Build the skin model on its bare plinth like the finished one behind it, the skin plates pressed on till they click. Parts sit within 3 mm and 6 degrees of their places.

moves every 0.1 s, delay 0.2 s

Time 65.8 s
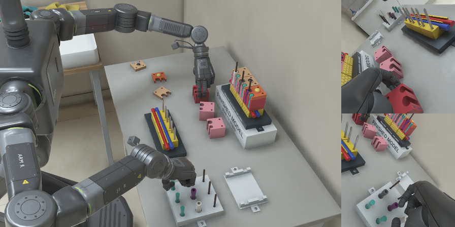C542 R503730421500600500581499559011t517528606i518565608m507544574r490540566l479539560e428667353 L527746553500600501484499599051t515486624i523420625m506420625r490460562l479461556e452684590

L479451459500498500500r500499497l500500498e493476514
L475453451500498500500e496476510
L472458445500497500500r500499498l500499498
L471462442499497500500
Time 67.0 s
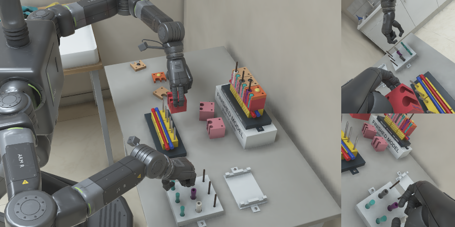C542 R503730421500600500581499559011t517528606i518565608m507544574r490540566l479539560e428667353 L500713498501600501475500597051t515486624i523420625m507420625r490458556l478459551e456665588

L493505489499499500500
L496502497
hold
hold
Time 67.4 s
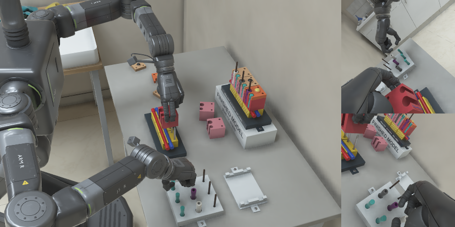C542 R503730421500600500581499559011t517528606i518565608m507544574r490540566l479539560e428667353 L494716485501600500473500596051t515486624i523420625m507420625r490457556l478458551e461664581

hold
L500502501
L500505502501500500500
L499509502
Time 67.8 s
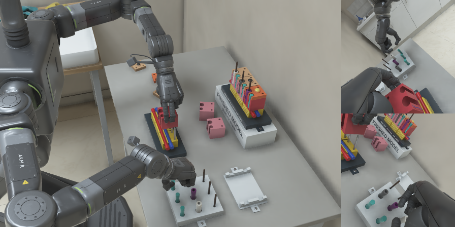C542 R503730421500600500581499559011t517528606i518565608m507544574r490540566l479539560e428667353 L494716485501600500473501596051t515486624i523420625m507420625r490457556l478458551e461665581

L499511501
L499519501
L499526501
L499531501
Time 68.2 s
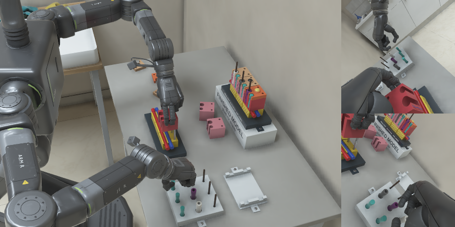C542 R503730421500600500581499559011t517528606i518565608m507544574r490540566l479539560e428667353 L494721485501600500473500596051t515486624i523420625m507420625r490457556l478458551e461667581

L499529501e500513498
L499521501
L498513501
L499505501
